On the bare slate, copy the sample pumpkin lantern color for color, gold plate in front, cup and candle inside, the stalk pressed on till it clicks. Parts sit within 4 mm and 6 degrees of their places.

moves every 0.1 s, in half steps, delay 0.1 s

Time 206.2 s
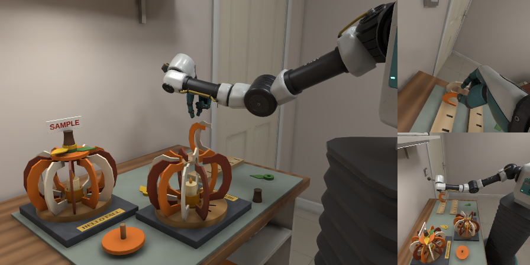C515 R497561548492598517570494571006t515532624i515562625m506544574r490540566l479539559e547532474

R503496497
hold
hold
R503504497502502501500
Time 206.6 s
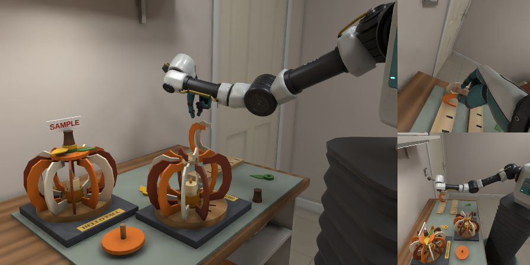C515 R497561548492598517570494571006t515532624i515562625m506544574r490540566l479539559e547532475

R502514494
R502528494
R502534494
R503534497
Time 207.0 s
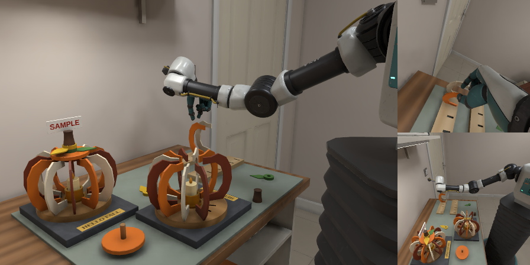C515 R497564548492598517571493570006t515532624i515562625m506544574r490540566l479539559e547533474

R501530496
R503520497
R503510497
hold
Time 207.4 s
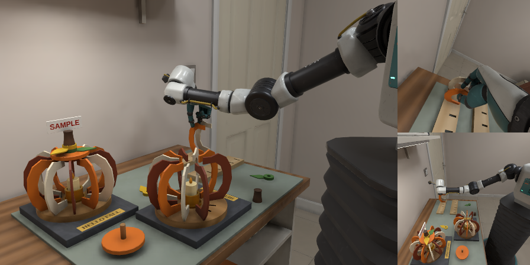C515 R497571548492598517571493570006t515532624i515562625m506544574r490540566l479539559e548535473

hold
R503496497
Rt500505500i500496500
hold
Rt500505500i500496500
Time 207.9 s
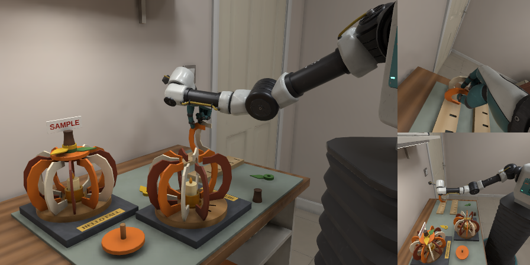C515 R497572548492598517571493570005t515533624i515562625m506544574r490540566l479539559e548535473

Rt500505500i501495500
Rt500504500
Rt500504500i501495500
Rt500502499i500498499
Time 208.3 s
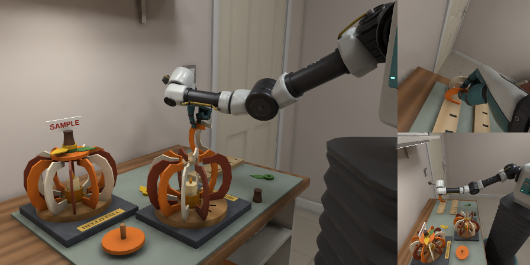C515 R497572548492598517571493570000t515538625i516557626m506544574r490540566l479539559e548535473

Rt501506498i501494498m500500498r500500498l500500499
R503492499i501494497m500500497r500500497l501500497
R503486499t501507498i501493498m500500497
R503476497m500500497r500500497
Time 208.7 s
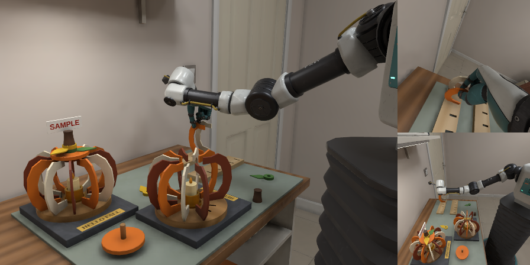C515 R497571548492598517571493570000t515539624i517555625m506544572r490540564l479539558e548535473

R503468497m500500497r500500497l500500498
R503464491499496502500m500500497l500500498
R503468480499488502500m500500497r500500497l500500498
R503476465500478500500
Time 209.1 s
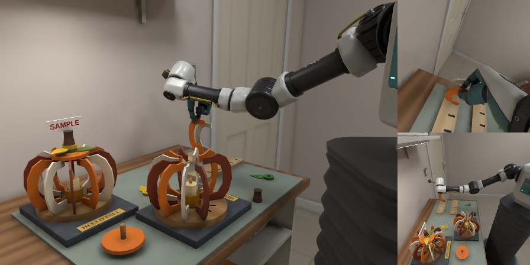C515 R497566547491598517570494571000t515539624i516555626m506544569r490540561l479539555e548534474

R501478454500472500500m500500497r499501498l500501498
R501474446500466500500
R501472439500460500500
R500472437501458498500
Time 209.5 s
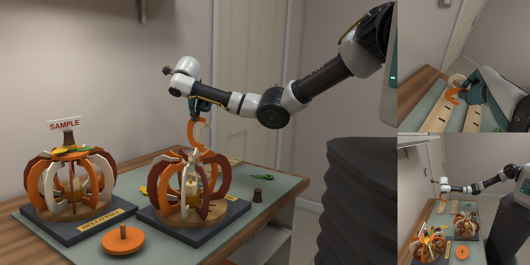C515 R496562539488598515554494584000t515539624i516555626m506544566r490541559l478540553e556541475

R499470434500456500500
R499470434500456500500
R500470437498456499500
R500472437498458499500
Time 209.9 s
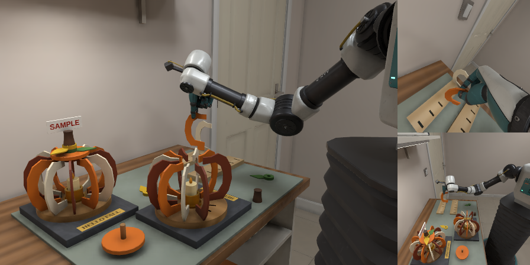C515 R496557526484598512528493596000t515539624i516555626m506544565r490541558l478540553e566547476

R499470439500458500500
R498472436500458500500
R498470436500458500500
R498470436498458499500
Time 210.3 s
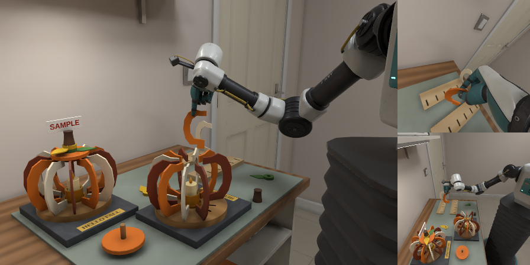C515 R495552514482598507500493600000t515539624i516555626m506544565r490541558l478540553e572549478

R498470438498458499500
R498472438500458500500
R496472435500456500500
R496470435500456500500
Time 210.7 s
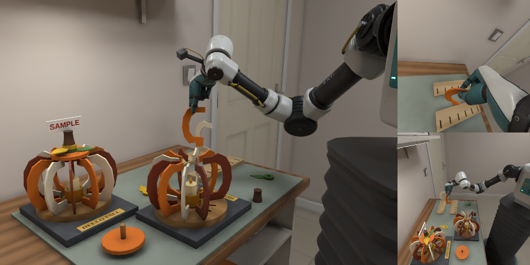C515 R495547502481598502472493596000t515539624i516555626m506544565r490541558l478540553e577549481

R496470435498456499500
R496470435498458499500
R496470435500458500500
R494470435500458500500
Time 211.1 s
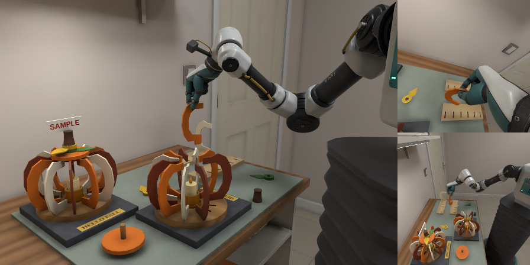C515 R494542490482598496446493584000t515539624i516555626m506544565r490541558l478540553e579547484

R494470435500456500500
R494472435500458500500
R494470435500458500500
R493472432498458499500
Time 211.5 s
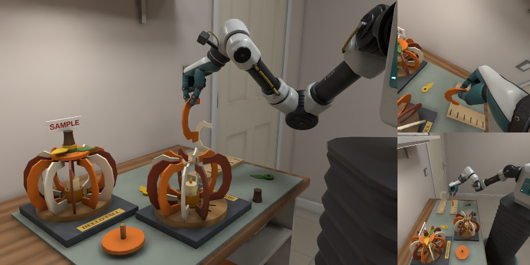C515 R494537479484598492424493565000t515539624i516555626m506544565r490541558l478540553e579545485

R494470435498456499500
R495470433500456500500
R494470435500456500500
R494472435499458502500
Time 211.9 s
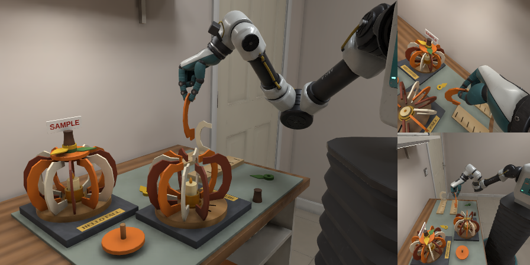C515 R493532467487598487409493541000t515539624i516555626m506544565r490541558l478540553e575544484

R497474440500458500500
R501478446498458499500
R505482453498458499500
R508484456500456500500
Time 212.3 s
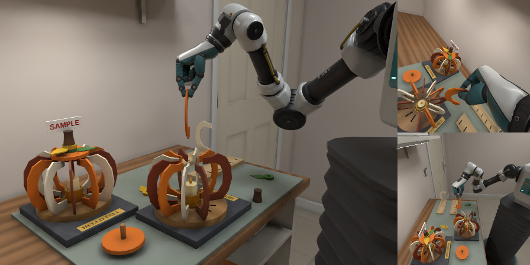C515 R493528456491598484401493514000t515539624i516555626m506544565r490541558l478540553e569544482

R510482457500456500500
R508482456500458500500
R508484456500458500500
R506484456500458500500
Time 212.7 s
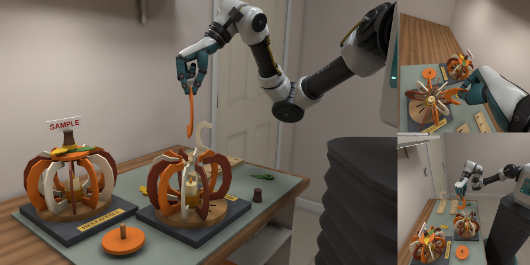C515 R495525448496598483401493485000t515539624i516555626m506544565r490541558l478540553e569539486

R508484456500458500500
R508484458498458499500
R510484459498458499500
R510484459500458500500
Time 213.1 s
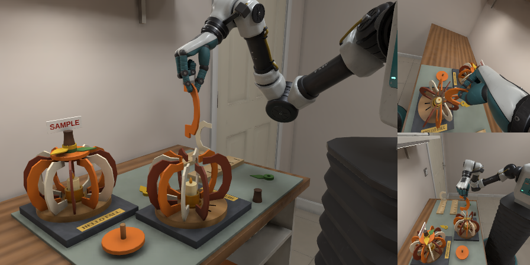C515 R497523440501598482410493458000t515539624i516555626m506544565r490541558l478540553e564538484

R509484461500462500500
R508492465500468500500
R511504468500474500500
R519524468500482500500
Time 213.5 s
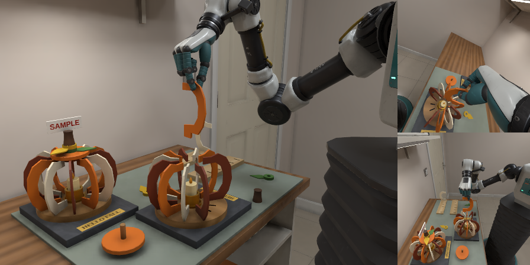C515 R498521434506598483423493437000t515539624i516555626m506544565r490541558l478540553e558539478

R528550467500490500500
R533570465500494500500
R536580461500496500500
R536584461500496500500
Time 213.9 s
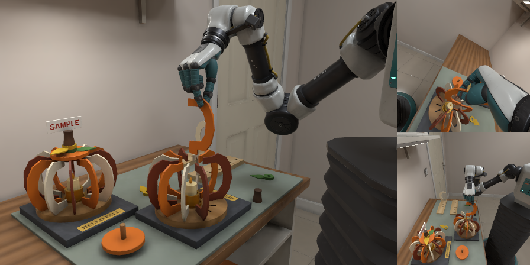C515 R503532428507598483427493432000t515539624i516555626m506544565r490541558l478540553e562546475

R536582461500496500500
R534580463500496500500
R533578465
R526572473501498498500
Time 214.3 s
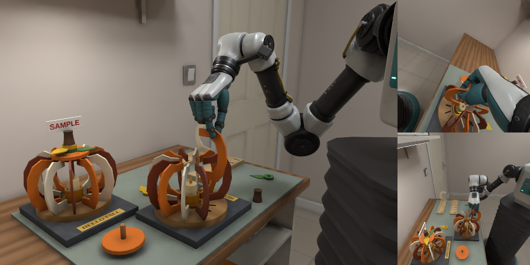C515 R510548421507598483429493430000t515539624i516555626m506544565r490541558l478540553e573559466

R514562484
R504546493
R499532497
R498518499
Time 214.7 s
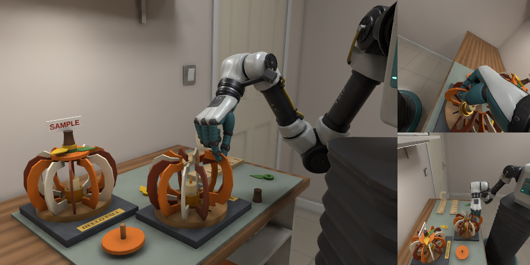C515 R513560418508598483429494429000t515539624i516555626m506544565r490541558l478540553e581567454

R499506497
hold
hold
hold
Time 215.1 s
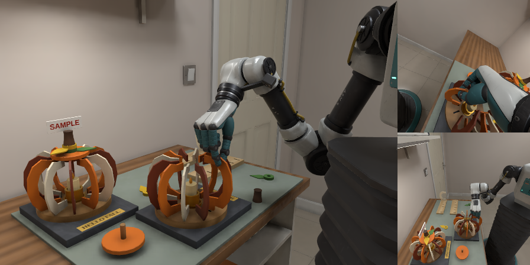C515 R512562419508598483429494429000t515539624i516555626m506544565r490541558l478540553e583568453

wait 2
R499498497
R497498495
hold
R497498495
hold
